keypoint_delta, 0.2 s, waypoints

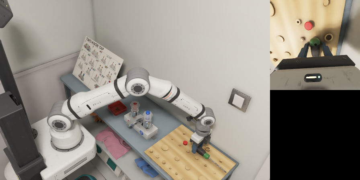R 343 996 792, -1 100 -1, 74 1 67, 48. Base. Camera 1873, 1 62 79, 100 -2 0

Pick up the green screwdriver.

R500500500530500527471499473 B500500500
